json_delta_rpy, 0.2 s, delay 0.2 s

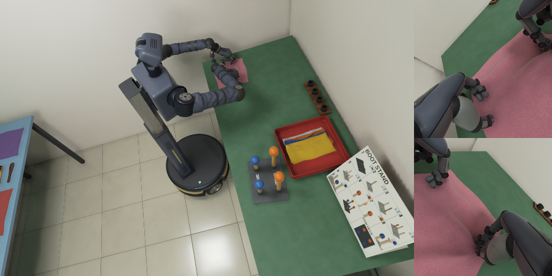R 526 29 15, 0 0 -100, 98 -21 0, 0, tips 14 33 124, 23 45 124, 6 51 123, -10 43 56, -22 42 51. L 601 192 15, 1 -1 -100, -80 60 -1, 33, tips 14 -19 125, 24 -68 125, 7 -67 125, -10 -40 66, -21 -39 60. Base. Camera -145 -1153 1489, 14 52 -84, 80 -56 -21

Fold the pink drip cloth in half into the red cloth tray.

{"left": {"position": {"x": 1.8, "y": -1.9, "z": 0.1}, "grip": 0.04, "thumb": {"thumb_x": 1.1, "thumb_y": -14.3, "thumb_z": -3.8}, "index": {"index_x": -1.1, "index_y": 8.1, "index_z": -1.3}, "middle": {"middle_x": -1.0, "middle_y": 7.6, "middle_z": -2.0}, "ring": {"ring_x": 0.0, "ring_y": 0.0, "ring_z": -2.0}, "little": {"little_x": 1.0, "little_y": 0.0, "little_z": -2.1}}}
